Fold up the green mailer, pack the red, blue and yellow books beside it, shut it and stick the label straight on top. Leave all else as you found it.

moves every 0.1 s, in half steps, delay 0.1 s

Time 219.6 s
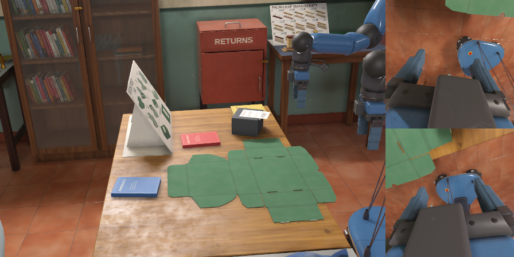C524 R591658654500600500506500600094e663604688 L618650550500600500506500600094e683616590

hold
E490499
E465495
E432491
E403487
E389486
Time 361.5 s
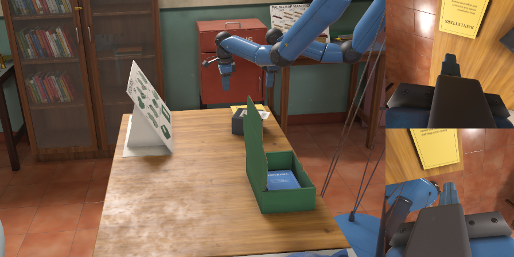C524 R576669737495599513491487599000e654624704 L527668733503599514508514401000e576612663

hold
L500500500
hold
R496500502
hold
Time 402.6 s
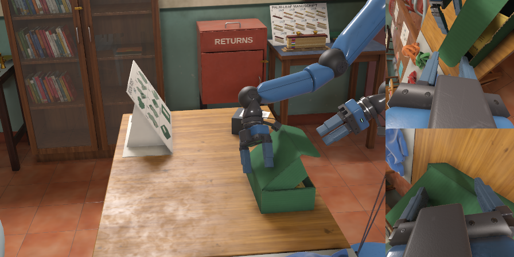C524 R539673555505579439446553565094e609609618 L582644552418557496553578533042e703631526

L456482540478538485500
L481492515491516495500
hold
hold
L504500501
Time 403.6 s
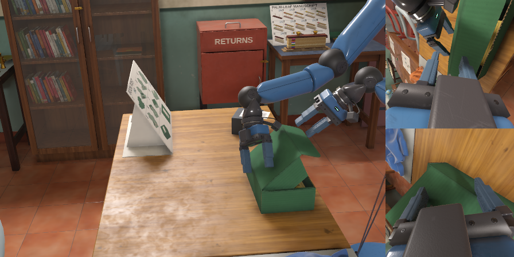C524 R539673555505579439445554564094e609609618 L571644560425566508567575505042e686634532

R502502500 L494522499
R504510501 L502526500
R504516501 L506536501
R504518501 L506540501
R502516500 L502538500
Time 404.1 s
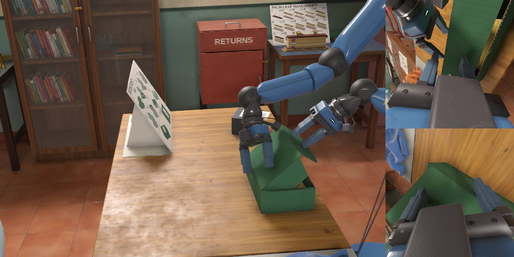C524 R539674555505579438445554564094e609609618 L570654560425566508567574505042e688633532

R502516500 L498538500
R502514500 L496536499
R502514500 L494532499
R500514500 L494530499
R500516500 L494528499
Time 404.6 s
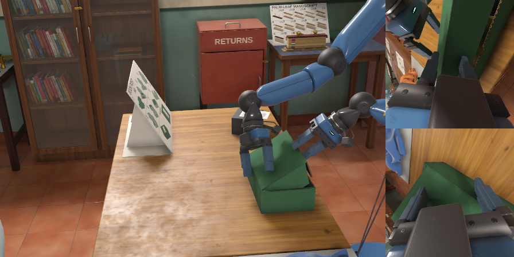C524 R540677555505578438445554564094e608607617 L570663560426566508567574505043e689633531

R502516500 L494524499
R504516501 L498522500
R504516501 L504522501
R502516500 L506522501500500500497
R500514502 L506516501500500500509
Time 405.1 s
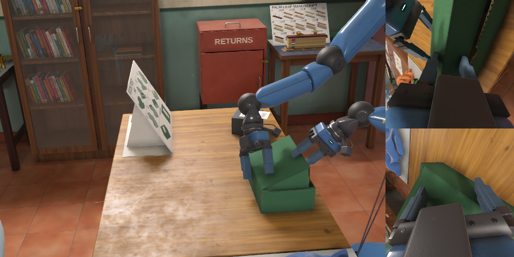C524 R540679555506578438445555564094e606606617 L571670560426566508567574505043e690633531

L502508500
hold
hold
hold
hold
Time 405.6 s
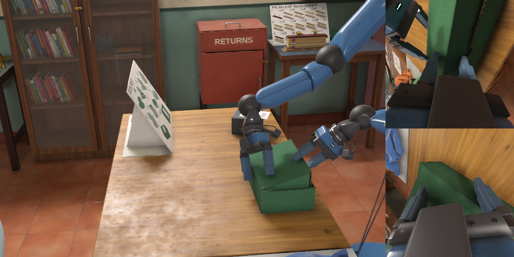C524 R540680555506578438445555564094e606606617 L571671560426566508567574505042e691633531

R498508500 L504502501496494499500
L514502500490490500500
L518500501488488500500
R498510502 L518502501488486498500
R498510502 L510514500
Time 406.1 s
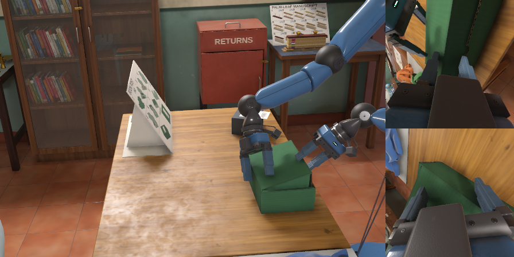C524 R540680555506578438445555563094e606606617 L574672560426567499567574505042e691633530

R498512502 L504528499
R498512500 L502534498
R498510500 L502534500500500500500
L502528500
R498504500 L500522500
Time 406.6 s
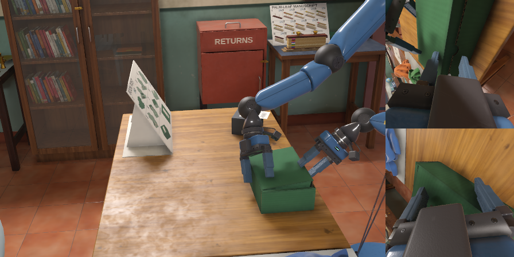C524 R540682555506579438445554564094e605605616 L576678560426567494567574505042e692633529

R500504500 L500518500
L500516500
L500510500
hold
hold
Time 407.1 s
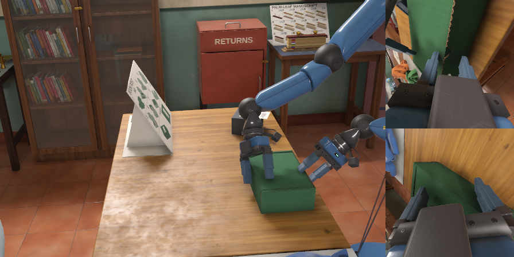C524 R540683555505579439445554564094e605604616 L576683560426567494566575505042e691633529

hold
R500486500 L512488502
R500468500 L526472502
R500446500 L536454503
R502428500 L542446504
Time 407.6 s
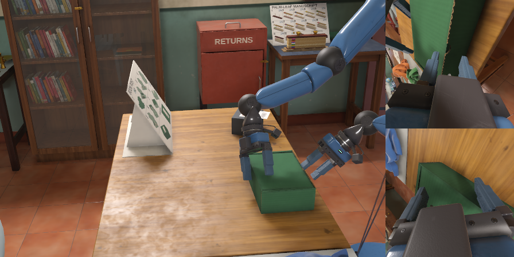C524 R539678555505579439445553564094e607607617 L580679560426567494567574505042e694633528

R502420500 L544442503
R503428507502498502500 L538446504502496498500
R511460546513496510500 L503462505513480492500
R521494590525492520500 L465478507527464484500
R524510611531490525500 L446484510533456481500
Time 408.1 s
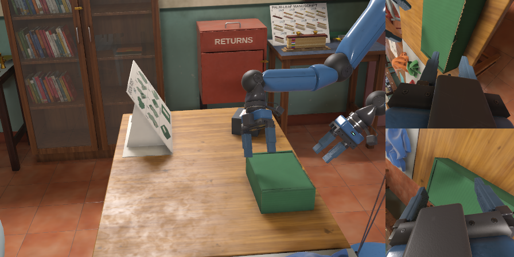C524 R542662562501583445441545567094e614614620 L586666561429570492569571517042e698632525

R525510613530490527500 L445484514536454479500
R527510613532492527500 L449482517536454479500
R530508612534492527500 L451482519534454479500
R530508612536490528500 L449482529534456479500
R530508612536488530500 L445482540535456481500
